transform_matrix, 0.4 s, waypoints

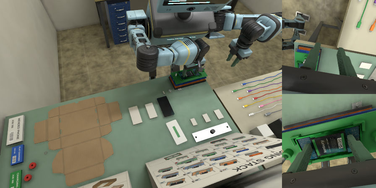R 310 53 74, 0 0 -100, 15 -99 0, 75. L 338 262 172, 0 0 -100, 99 14 0, 36. Base. Camera 901 -342 867, -52 7 -85, 14 99 0
right matrix: 0.988 0.153 0.002 0.310 0.153 -0.988 0.004 0.053 0.003 -0.004 -1.000 0.074; gripper: 0.075
left matrix: -0.136 0.991 0.003 0.338 0.991 0.136 0.000 0.262 0.000 0.003 -1.000 0.172; gripper: 0.036
base: 0.000 0.000 0.000

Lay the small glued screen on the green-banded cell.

right matrix: 0.988 0.153 0.003 0.311 0.153 -0.988 0.003 0.052 0.003 -0.003 -1.000 0.092; gripper: 0.080
